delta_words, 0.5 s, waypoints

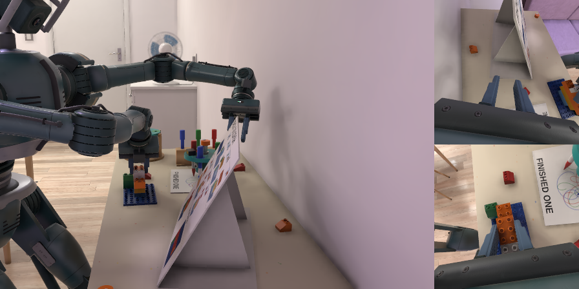R -229 391 1255, -11 84 53, 98 0 20, 31. L 60 282 1229, -15 72 -68, -98 0 21, 29. Base. Camera 473, 0 24 97, 100 -2 0

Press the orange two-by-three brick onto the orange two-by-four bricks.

R left 1 down 1 tipnear 1 open 14 L right 17 down 17 near 26 tipnear 2 ccw 4 B500500500
